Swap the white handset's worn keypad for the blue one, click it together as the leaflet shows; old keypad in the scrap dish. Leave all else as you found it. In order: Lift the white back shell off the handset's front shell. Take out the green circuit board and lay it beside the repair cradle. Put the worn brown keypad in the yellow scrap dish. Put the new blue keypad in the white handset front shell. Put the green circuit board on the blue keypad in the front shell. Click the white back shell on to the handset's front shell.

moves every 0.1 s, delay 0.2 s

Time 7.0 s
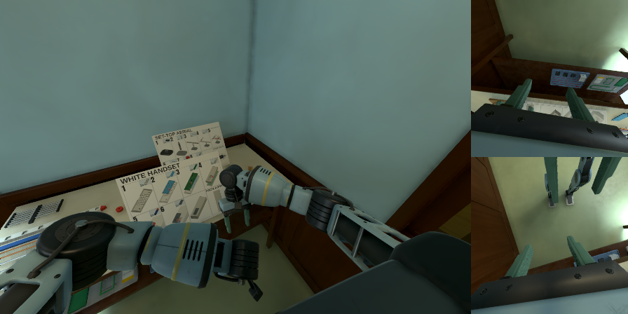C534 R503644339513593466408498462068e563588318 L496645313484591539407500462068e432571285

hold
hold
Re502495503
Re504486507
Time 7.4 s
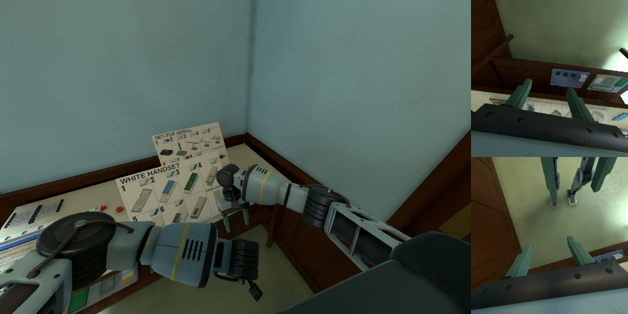C534 R502643339514593466407500462068e560587319 L495645313484591539407500462068e431571285

R501500500e504480509
Re503478509
Re501478508
R500500501500501500500e500478508
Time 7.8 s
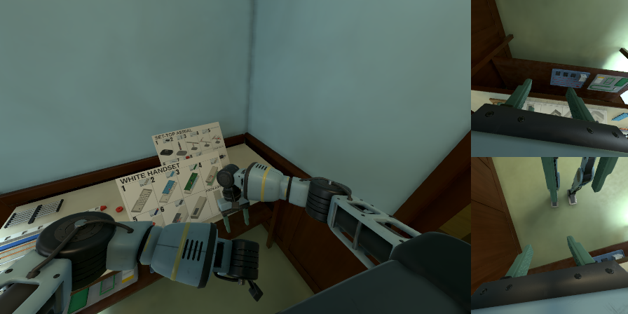C534 R502643339514593466408500462068e561581321 L495645313484591539407500462068e431571285

Re499478507
R501500501e498478506
R501499501e496478505
Re495478504
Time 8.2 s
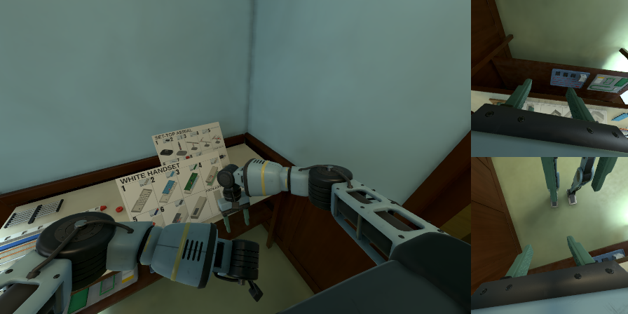C534 R502644339514593466407500462068e561572325 L496645313484591539407500462068e431571285

Re493478504
Re492478504
R500499501e491478503
R501499501500501500500e491479501
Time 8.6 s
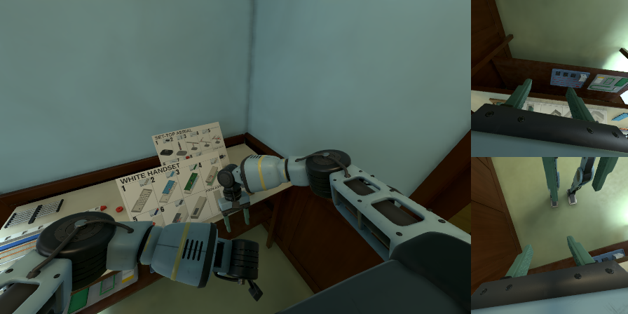C534 R502644339514593466408500462068e559562327 L495645313484591539407500462068e431571285

Re489479500
R500500501e489482500
R500500501e493490500
hold
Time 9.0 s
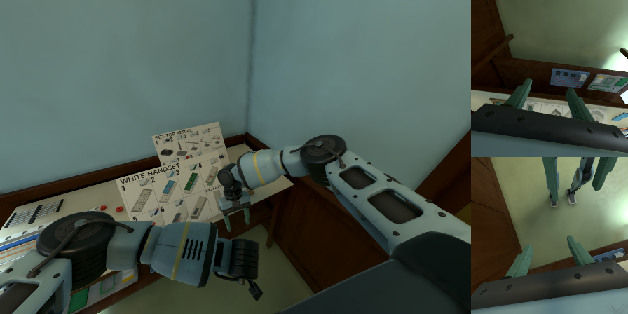C534 R502644339514593466407500462068e554553328 L495645313484591539407500462068e431571285

hold
hold
hold
hold
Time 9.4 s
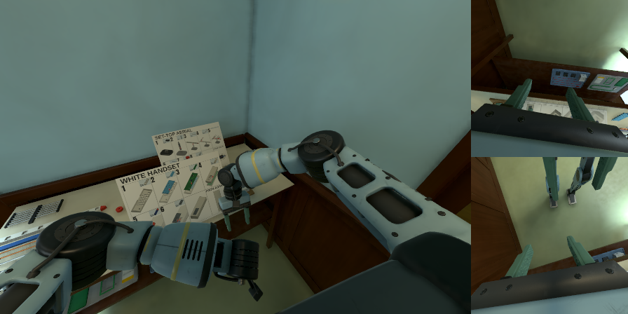C534 R502643339514593466407500462068e552550328 L496645313484591539407500462068e431571285

B504497501
B509492502
B515487504
L501501502 B521483505
B525479506
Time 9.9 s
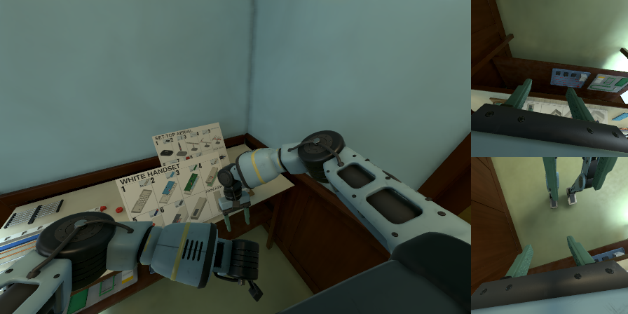C534 R502643340514593466407500462068e553551328 L496645313484591539407500462068e432571286

B530475507
B534472508
B537469509
B539467510
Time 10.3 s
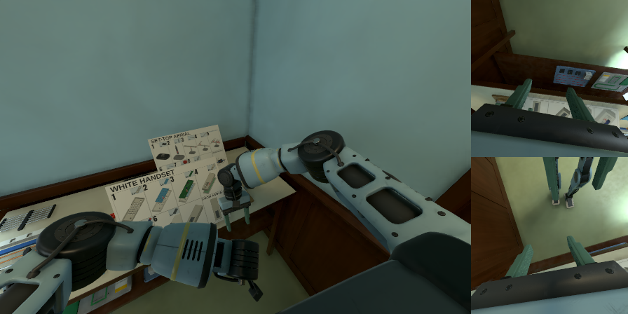C534 R502643339514593466407500462068e553551328 L496645313484591539407500462068e432571286

B542465510
B543464510
B544464511
B544464511
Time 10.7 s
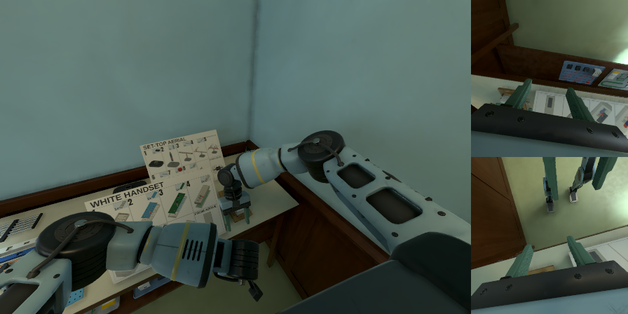C534 R502643339514593466407500462068e552550328 L495645313484591539407500462068e431571285

B542465510
B540466510
B539468509
B536470509
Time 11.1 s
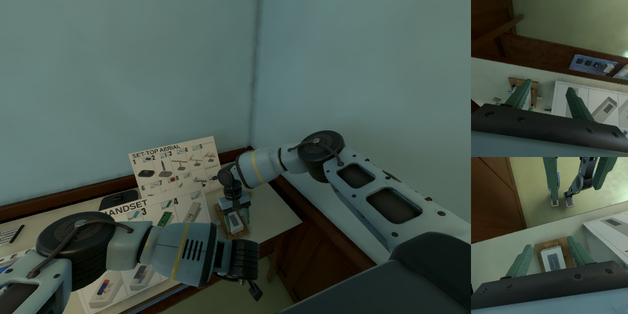C534 R502644339514593465407500462068e552550327 L495645313484591539407500462068e431571285

B532473508
B528476507
B523481505
B518485504
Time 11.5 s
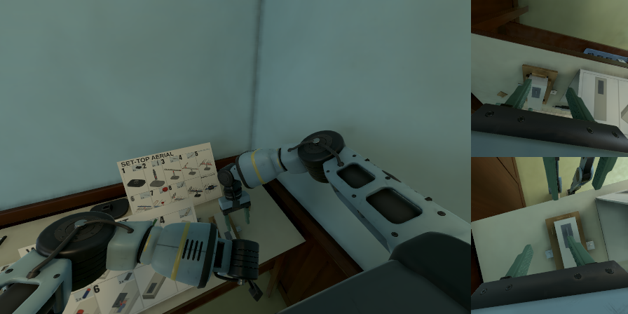C534 R502644339514593465407500462068e553550329 L495645313484591539407500462068e432571287

B512490503
B507494502
hold
hold
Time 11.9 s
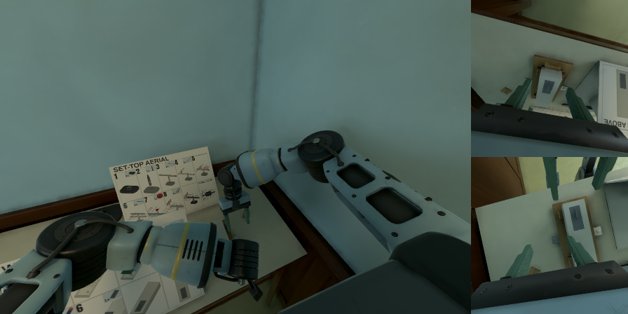C534 R502644339514593465407500462068e552550327 L495645313484591539407500462068e431571285

hold
hold
hold
R488503496e494509499 L498507503
